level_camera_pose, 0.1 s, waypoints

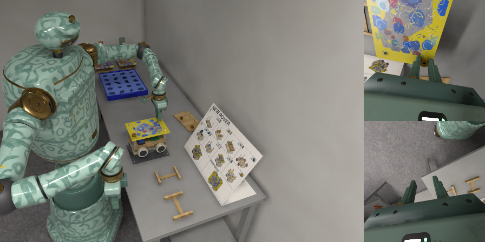R -182 786 585, 1 100 0, -15 0 99, 42. L -74 833 1151, 0 100 0, -39 0 92, 19. Base. Camera 1008, 4 59 80, 100 -6 0
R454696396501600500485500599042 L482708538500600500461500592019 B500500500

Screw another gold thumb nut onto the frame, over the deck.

R454697396501600501483499599042 L482708538500600500526500597009
